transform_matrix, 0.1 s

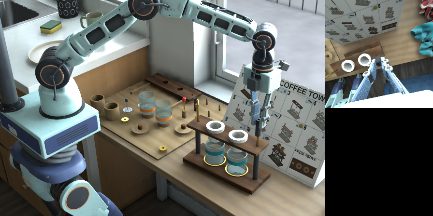R 422 -498 996, 0 1 -100, 1 -100 -1, 17. Base. Camera -690 -1292 1881, 57 63 -53, 73 -69 -4
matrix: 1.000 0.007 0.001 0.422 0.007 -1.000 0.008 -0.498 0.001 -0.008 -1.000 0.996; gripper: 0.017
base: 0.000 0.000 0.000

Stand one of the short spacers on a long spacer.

matrix: 1.000 0.007 0.003 0.421 0.007 -1.000 0.005 -0.499 0.003 -0.005 -1.000 0.968; gripper: 0.008
